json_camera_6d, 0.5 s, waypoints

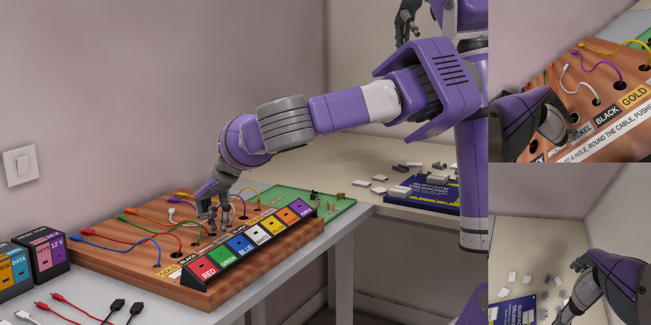R 529 -391 1909, 14 97 -19, -19 21 96, 96, tips 15 -12 123, 21 106 124, 4 106 125, -13 107 122. L -64 156 1461, 14 97 17, 79 0 -61, 5, tips 15 -33 124, 15 -61 126, 7 -43 74, -10 -40 67. Base. Camera 645, -5 -96 -29
{"right": {"position": [0.529, -0.391, 1.909], "rotation": [-0.972, 0.093, -0.218, -0.194, 0.214, 0.957], "gripper": 0.096, "thumb": [0.015, -0.012, 0.123], "index": [0.021, 0.106, 0.124], "middle": [0.004, 0.106, 0.125], "ring": [-0.013, 0.107, 0.122]}, "left": {"position": [-0.064, 0.156, 1.461], "rotation": [0.598, -0.224, 0.769, 0.789, -0.004, -0.615], "gripper": 0.005, "thumb": [0.015, -0.033, 0.124], "index": [0.015, -0.061, 0.126], "middle": [0.007, -0.043, 0.074], "ring": [-0.010, -0.040, 0.067]}, "base": [0.000, 0.000, 0.000]}

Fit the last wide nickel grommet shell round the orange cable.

{"right": {"position": [0.529, -0.391, 1.909], "rotation": [-0.972, 0.093, -0.218, -0.194, 0.214, 0.957], "gripper": 0.096, "thumb": [0.015, -0.012, 0.123], "index": [0.021, 0.106, 0.124], "middle": [0.004, 0.106, 0.125], "ring": [-0.013, 0.107, 0.122]}, "left": {"position": [-0.066, 0.171, 1.465], "rotation": [0.739, -0.230, 0.633, 0.648, -0.014, -0.762], "gripper": 0.005, "thumb": [0.015, -0.032, 0.124], "index": [0.015, -0.061, 0.125], "middle": [0.007, -0.043, 0.074], "ring": [-0.010, -0.040, 0.066]}, "base": [0.000, 0.000, 0.000]}
